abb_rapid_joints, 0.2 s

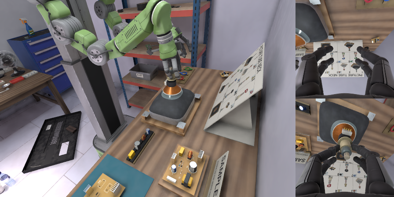R joints -15 14 27 82 61 -144 -33, 565 -47 229, 18 12 -98, -30 95 6, 22, tips 18 -17 146, 18 22 148, -18 31 147, -18 -31 147. L joints -4 -35 62 88 29 -97 -62, 528 168 230, 57 -4 -82, 9 100 2, 59, tips 18 38 147, 18 -37 147, -18 -38 146, -18 38 147. Torso joints 783. Base. Camera 813 -612 557, -48 65 -59, 85 51 -13
T_ROB_R: MoveAbsJ [-15.4,13.9,26.9,81.6,60.8,-143.7,-33.2], vmax, fine, tool0;
T_ROB_R: g_MoveTo 22.2;
T_ROB_R: Set_thumb [18.4,-16.6,146.2];
T_ROB_R: Set_index [18.4,21.6,148.3];
T_ROB_R: Set_middle [-18.4,31.3,146.6];
T_ROB_R: Set_ring [-18.4,-31.3,146.6];
T_ROB_L: MoveAbsJ [-3.9,-34.7,62.0,88.4,29.5,-97.1,-62.1], vmax, fine, tool0;
T_ROB_L: g_MoveTo 59.4;
T_ROB_L: Set_thumb [18.5,37.9,146.9];
T_ROB_L: Set_index [18.4,-37.5,146.7];
T_ROB_L: Set_middle [-18.4,-37.7,146.5];
T_ROB_L: Set_ring [-18.4,37.6,146.6];
Set_torso [782.6];
Set_base [0.0,0.0,0.0];

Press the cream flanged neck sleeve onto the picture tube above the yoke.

T_ROB_R: MoveAbsJ [-15.4,13.9,24.8,82.3,58.1,-140.3,-36.0], vmax, fine, tool0;
T_ROB_R: g_MoveTo 7.1;
T_ROB_R: Set_thumb [18.4,-4.4,141.4];
T_ROB_R: Set_index [18.4,4.2,142.5];
T_ROB_R: Set_middle [-18.4,30.8,146.7];
T_ROB_R: Set_ring [-18.4,-30.8,146.6];
T_ROB_L: g_MoveTo 59.2;
T_ROB_L: Set_thumb [18.5,37.4,147.1];
T_ROB_L: Set_index [18.4,-37.8,146.7];
T_ROB_L: Set_middle [-18.4,-37.4,147.2];
T_ROB_L: Set_ring [-18.4,37.5,147.2];
Set_base [-0.1,0.0,0.0];
